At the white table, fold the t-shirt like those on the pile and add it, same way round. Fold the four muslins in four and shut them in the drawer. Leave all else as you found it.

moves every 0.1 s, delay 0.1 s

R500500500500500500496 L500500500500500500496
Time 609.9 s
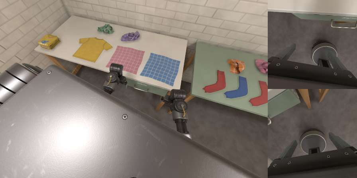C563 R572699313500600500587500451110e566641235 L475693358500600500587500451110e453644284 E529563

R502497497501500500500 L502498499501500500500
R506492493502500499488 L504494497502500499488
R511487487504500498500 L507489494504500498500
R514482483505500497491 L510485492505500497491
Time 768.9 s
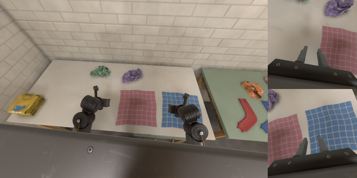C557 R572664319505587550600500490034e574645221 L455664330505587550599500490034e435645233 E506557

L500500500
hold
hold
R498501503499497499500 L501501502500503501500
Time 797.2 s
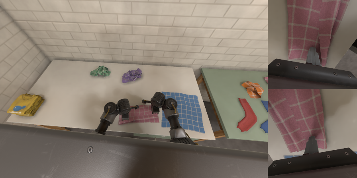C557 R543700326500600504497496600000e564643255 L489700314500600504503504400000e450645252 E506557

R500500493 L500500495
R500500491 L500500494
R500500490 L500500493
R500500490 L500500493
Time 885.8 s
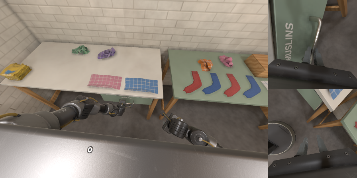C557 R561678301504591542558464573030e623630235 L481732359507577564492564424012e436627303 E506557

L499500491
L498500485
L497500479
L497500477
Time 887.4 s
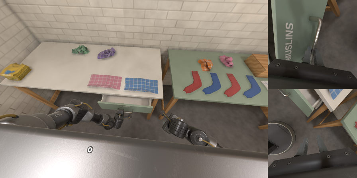C557 R561679300504591542558464573030e623630234 L478732334508576564493565424012e426630297 E506557

L495500477
L495500476
L495500476
L494500477
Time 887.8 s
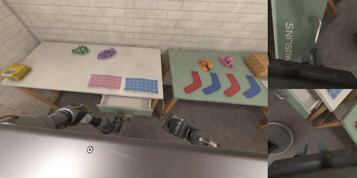C557 R561679300504591542558464573030e623630234 L477732326508576564493565424012e425631295 E506557

L494500476
L494500476
L494500477
L494500477
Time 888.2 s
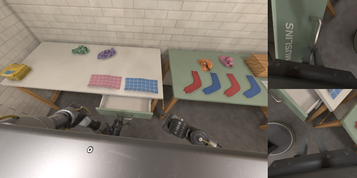C557 R561679300504591542558464573030e623630234 L477732319508576564493565424012e425632293 E506557

L494500477
L494500477
L494500480
L494501483
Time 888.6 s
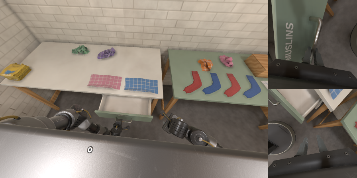C557 R561679300504591542558464573030e623630234 L476732313508576564493565424012e425633292 E506557

L495501487
hold
hold
hold
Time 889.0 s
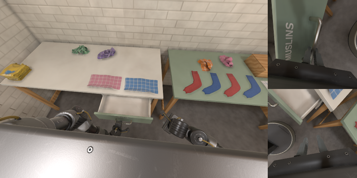C557 R561679301504591542558464573030e623630235 L476732310508576564493565424012e426633291 E506557

L495501493
L495501491
L495501489
L495500488
L495500488
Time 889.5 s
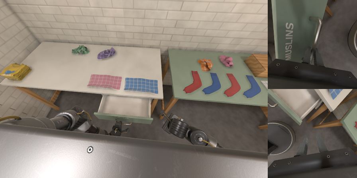C557 R561679300504591542558464573030e623630234 L475732309508576564493565424012e426634290 E506557

L495500488
L495500488
L495500487
L495500488
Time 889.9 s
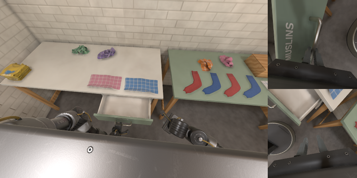C557 R561679300504591542558464573030e623630234 L475732306508576564493565424012e426634289 E506557

L495500488
L495500488
L495500488
L495500488
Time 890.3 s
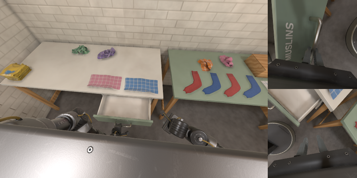C557 R561679300504591542558464573030e623630234 L475732303508576564493565424012e427635288 E506557

L495500488
L495500488
L495500488
L495500488
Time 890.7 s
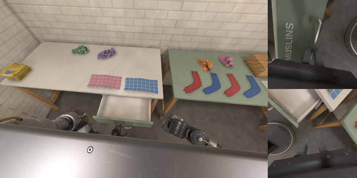C557 R561679300504591542558464573030e623630234 L475732301508576564493565424012e427635287 E506557

L495500488
L495500488
L495500487
L495500488
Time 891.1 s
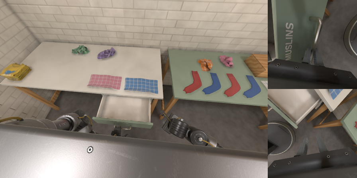C557 R561679300504591542558464573030e623630234 L475732299508576564493565424012e428636286 E506557

L495500488
L495500488
L495500488
L495500488
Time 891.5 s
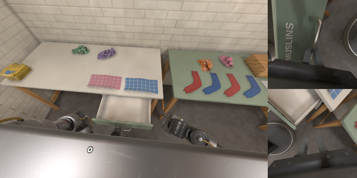C557 R561679300504591542558464573030e623630234 L474732296508576564493565424012e429637285 E506557

L495500488
L495500488
L495500488
L495500488
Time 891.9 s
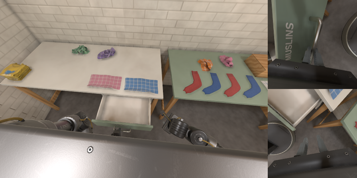C557 R561679300504591542558464573030e623630234 L474732294508576564493565424012e429637284 E506557

L495500488
L495500488
L495500488
L495500488
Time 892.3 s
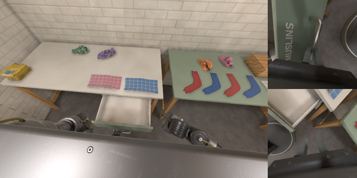C557 R561679300504591542558464573030e623630234 L474732291508576564493565424012e430638283 E506557

L495500488
L495500488
L495500488
L495500487
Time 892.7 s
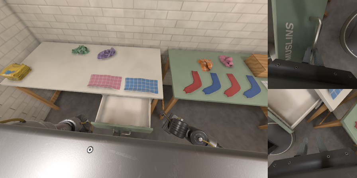C557 R561679300504591542558464573030e623630234 L474732289508576564493565424012e430639281 E506557

L495500487
L495500488
L495500488
L495500488
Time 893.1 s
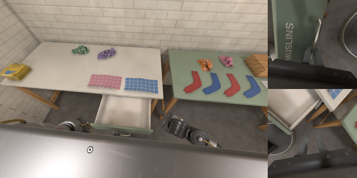C557 R561679300504591542558464573030e623630234 L473732286508576564493565424012e430640278 E506557

L495500488
L495500488
L495500488
L495500488
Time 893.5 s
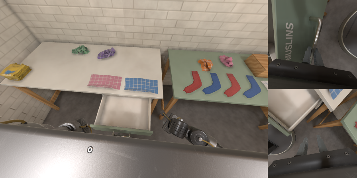C557 R561679300504591542558464573030e623630234 L473732283508576564493565424012e430641275 E506557

L495500488
L495500488
L495500488
L495500488
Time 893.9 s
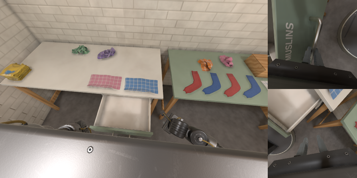C557 R561679300504591542558464573030e623630234 L473732281508576564493565424012e430641273 E506557

L495500488
hold
hold
hold
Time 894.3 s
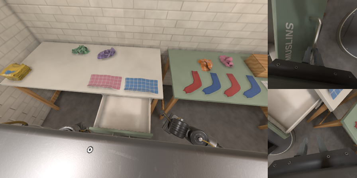C557 R561678301504591542558464573030e623630235 L473732279508576564493565424012e430642272 E506557

L500500500500500500500
hold
hold
hold
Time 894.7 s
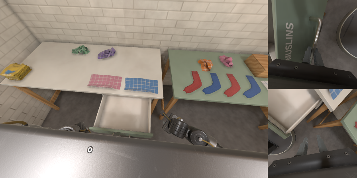C557 R561678301504591542558464573030e623630235 L473732280508576564493565424012e430642272 E506557

L499500499500500500518
hold
hold
hold
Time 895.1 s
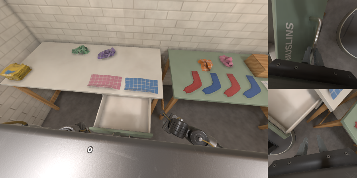C557 R561678301504591542558464573030e623630235 L473732279508576564493565424027e430642272 E506557

hold
hold
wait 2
L499496494500500501500
L497492488
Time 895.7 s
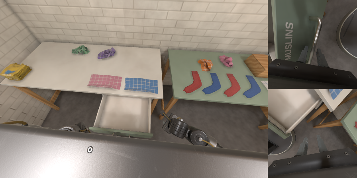C557 R561678301504591542558464573030e623630235 L473732279508576564493565424030e430642272 E506557

L497491487499500501500
L498492490
L503493488499500500500e491503481
L507494485498500499500e476505459
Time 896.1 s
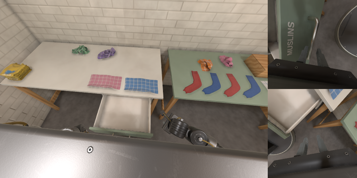C557 R561678301504591542558464573030e623630235 L472728275507577564492564424030e430643269 E506557

L500492492500499500500e464502444
L491486499501499501500e466498455
L491479497499499500500e475496473
L496474493495498499500e480495482
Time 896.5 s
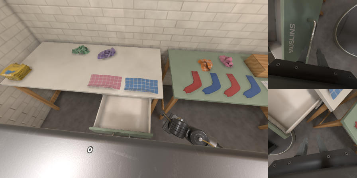C557 R561678301504591542558464573030e623630235 L471723272506578562492562422030e416643250 E506557

L497473493492497499500e480494479
L496473494491496499500e480493475
L495472496491496499500e483493470
L496472499492495499500e489493467
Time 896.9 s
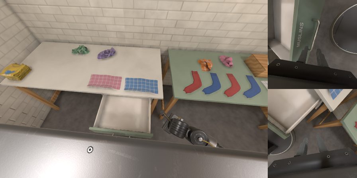C557 R561679301504591542558464573030e623630235 L470712268505585553497553415030e408640240 E506557

L497472502493494498500e495494464
L497473505494493497500e501494463
L496474508494493497500e507495462
L496476510495494498500e515496462
